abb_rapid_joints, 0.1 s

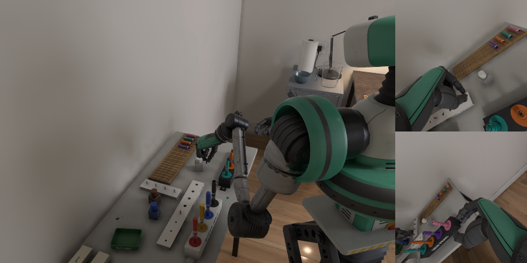R joints 65 15 -79 36 140 -52 4, 584 25 104, -45 84 -30, 86 32 -40, 27, tips 15 26 124, 24 68 125, 6 67 125, -10 40 66, -22 39 60. L joints 6 16 -5 121 -18 -101 56, 434 316 119, 1 2 -100, -57 -82 -2, 0, tips 15 -40 125, 16 -56 125, 6 -44 70, -10 -41 63, -21 -40 56. Torso joints 294. Base. Camera -469 573 840, 82 -20 -54, -24 -97 0
T_ROB_R: MoveAbsJ [64.9,14.8,-78.9,36.3,139.8,-52.1,3.6], vmax, fine, tool0;
T_ROB_R: g_MoveTo 26.7;
T_ROB_R: Set_thumb [14.7,25.8,124.0];
T_ROB_R: Set_index [23.8,67.8,125.1];
T_ROB_R: Set_middle [6.0,67.2,125.3];
T_ROB_R: Set_ring [-9.6,40.0,66.3];
T_ROB_R: Set_little [-21.6,39.3,59.5];
T_ROB_L: MoveAbsJ [5.5,15.6,-4.8,121.0,-18.2,-101.5,55.8], vmax, fine, tool0;
T_ROB_L: g_MoveTo 0.0;
T_ROB_L: Set_thumb [15.0,-39.8,124.5];
T_ROB_L: Set_index [16.0,-56.4,125.3];
T_ROB_L: Set_middle [6.3,-44.1,70.1];
T_ROB_L: Set_ring [-9.6,-40.5,62.5];
T_ROB_L: Set_little [-21.3,-39.6,56.2];
Set_torso [293.7];
Set_base [0.0,0.0,0.0];

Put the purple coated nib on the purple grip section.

T_ROB_R: g_MoveTo 27.0;
T_ROB_R: Set_thumb [14.7,25.0,123.8];
T_ROB_R: Set_index [23.8,68.2,125.0];
T_ROB_R: Set_ring [-9.6,40.0,66.0];
T_ROB_R: Set_little [-21.5,39.5,59.3];
T_ROB_L: MoveAbsJ [15.3,12.6,-12.6,114.7,-21.8,-105.7,58.7], vmax, fine, tool0;
T_ROB_L: Set_thumb [15.5,-43.9,123.3];
T_ROB_L: Set_index [16.9,-52.3,124.0];
T_ROB_L: Set_middle [6.2,-44.0,69.9];
T_ROB_L: Set_ring [-9.7,-40.7,63.0];
T_ROB_L: Set_little [-21.1,-39.5,56.1];
Set_base [-0.1,0.1,0.0];
